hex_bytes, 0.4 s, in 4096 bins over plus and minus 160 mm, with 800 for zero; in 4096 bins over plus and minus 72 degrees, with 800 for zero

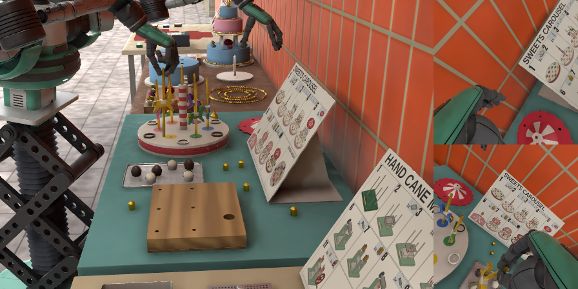R -150 325 1380, 0 100 0, 100 0 8, 1, tips 15 39 123, 21 54 126, 7 57 125, -10 40 66, -22 39 59. L 141 313 1693, -1 100 0, -92 -1 39, 96, tips 15 12 123, 21 -106 124, 4 -106 125, -13 -107 122, -28 -104 102. Base. Camera 573, 0 37 93, 100 1 0

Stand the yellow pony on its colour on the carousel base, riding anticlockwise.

AC28198058028029C9FFF800800800800800800800800800800800800800800800800800800800800800000800800800800800800800800800800800800800800800800800800
